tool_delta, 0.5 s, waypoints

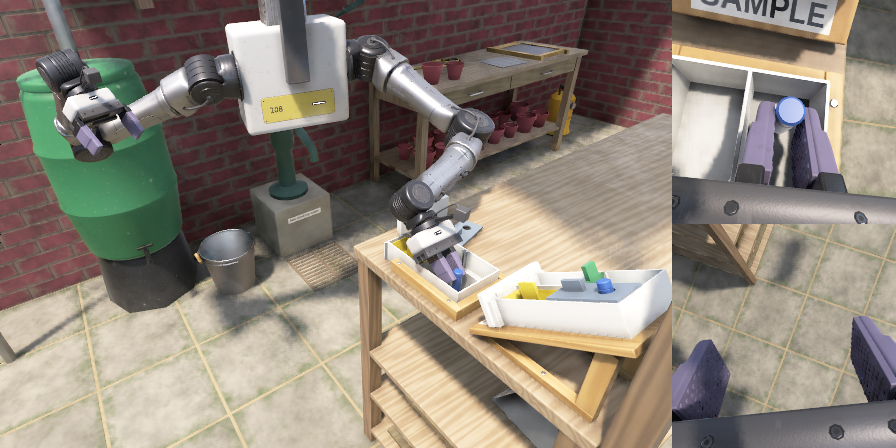R -490 317 872, 55 76 -34, -48 -4 -88, 94. L 206 573 679, 41 65 -64, -84 0 -54, 17. Base. Camera 624, -3 54 84, 100 6 0

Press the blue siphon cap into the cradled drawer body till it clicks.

R499500499500500500500 L502499498500498500483 B500500500
